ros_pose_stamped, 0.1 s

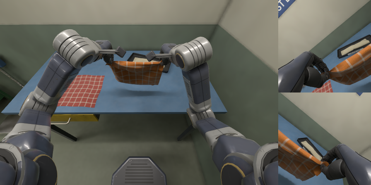R 528 -112 1152, 34 2 -94, 94 5 34, 0, tips 17 44 122, 20 58 125, 4 55 124, -12 52 122, -27 54 109. L 525 133 1168, 34 -1 -94, -94 4 -34, 0, tips 16 -43 122, 20 -57 125, 4 -57 125, -12 -53 122, -27 -55 109. Base. Head 0 52. Camera 107 -1 1462, 61 0 -79, 0 -100 0
right_pose: {position: {x: 0.5282, y: -0.1122, z: 1.1520}, orientation: {x: 0.677, y: 0.715, z: 0.128, w: 0.118}}
right_gripper: {position: 0.0000}
right_thumb: {thumb_x: 0.0165, thumb_y: 0.0441, thumb_z: 0.1217}
right_index: {index_x: 0.0204, index_y: 0.0576, index_z: 0.1251}
right_middle: {middle_x: 0.0039, middle_y: 0.0549, middle_z: 0.1236}
right_ring: {ring_x: -0.0125, ring_y: 0.0519, ring_z: 0.1218}
right_little: {little_x: -0.0274, little_y: 0.0540, little_z: 0.1092}
left_pose: {position: {x: 0.5245, y: 0.1327, z: 1.1676}, orientation: {x: -0.683, y: 0.710, z: -0.125, w: 0.121}}
left_gripper: {position: 0.0000}
left_thumb: {thumb_x: 0.0162, thumb_y: -0.0427, thumb_z: 0.1221}
left_index: {index_x: 0.0205, index_y: -0.0572, index_z: 0.1251}
left_middle: {middle_x: 0.0045, middle_y: -0.0572, middle_z: 0.1247}
left_ring: {ring_x: -0.0124, ring_y: -0.0530, ring_z: 0.1217}
left_little: {little_x: -0.0272, little_y: -0.0548, little_z: 0.1095}
base: {forward: 0.0000, left: 0.0000, turn_left: 0.000}
head: {pan: 0.000, tilt: 0.908}

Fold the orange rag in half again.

right_pose: {position: {x: 0.5309, y: -0.1118, z: 1.1507}, orientation: {x: 0.678, y: 0.715, z: 0.127, w: 0.118}}
right_gripper: {position: 0.0001}
right_thumb: {thumb_x: 0.0170, thumb_y: 0.0525, thumb_z: 0.1179}
right_index: {index_x: 0.0200, index_y: 0.0487, index_z: 0.1219}
right_middle: {middle_x: 0.0041, middle_y: 0.0541, middle_z: 0.1232}
right_ring: {ring_x: -0.0125, ring_y: 0.0518, ring_z: 0.1218}
right_little: {little_x: -0.0275, little_y: 0.0539, little_z: 0.1092}
left_pose: {position: {x: 0.5272, y: 0.1332, z: 1.1663}, orientation: {x: -0.683, y: 0.710, z: -0.125, w: 0.120}}
left_thumb: {thumb_x: 0.0164, thumb_y: -0.0525, thumb_z: 0.1181}
left_index: {index_x: 0.0204, index_y: -0.0496, index_z: 0.1224}
left_middle: {middle_x: 0.0043, middle_y: -0.0543, middle_z: 0.1233}
left_ring: {ring_x: -0.0124, ring_y: -0.0529, ring_z: 0.1217}
left_little: {little_x: -0.0271, little_y: -0.0547, little_z: 0.1095}
base: {forward: -0.0004, left: -0.0002, turn_left: 0.000}
